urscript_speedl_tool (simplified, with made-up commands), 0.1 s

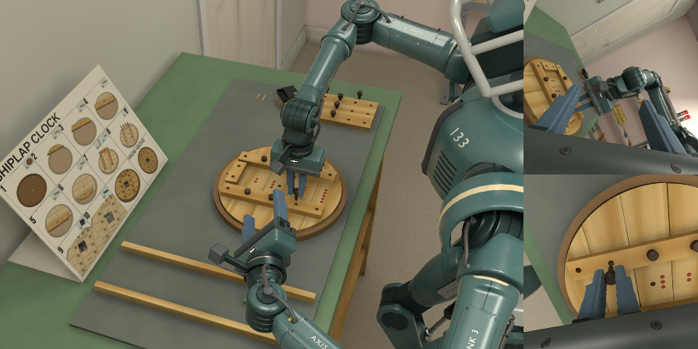R 66 959 984, 0 100 0, -94 0 33, 13. L -6 786 757, -1 0 100, 64 -77 1, 73. Base. Camera 1054, -1 68 73, 100 1 0

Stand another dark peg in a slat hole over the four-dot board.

right: speedl(in_tool([0.004, -0.005, 0.064, 0.00, 0.00, 0.00]), a=5)
right: rq_move(255)
left: speedl(in_tool([0.000, 0.000, 0.000, 0.00, 0.00, 0.00]), a=5)
left: rq_move(86)
set_base([0.000, 0.000, 0.00])
